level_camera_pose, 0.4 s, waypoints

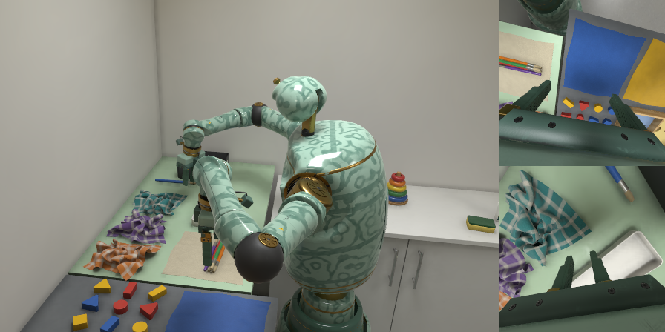R -213 764 1572, -11 99 4, 58 3 81, 31. L -74 654 961, 0 100 0, -14 0 -99, 110. Base. Camera 857, 1 40 91, 100 -3 0
R447691643489599504558503581031 L482664490500600500486500401110 B500500500

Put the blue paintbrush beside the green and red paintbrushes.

R432693680484599503516500599034 L482663490
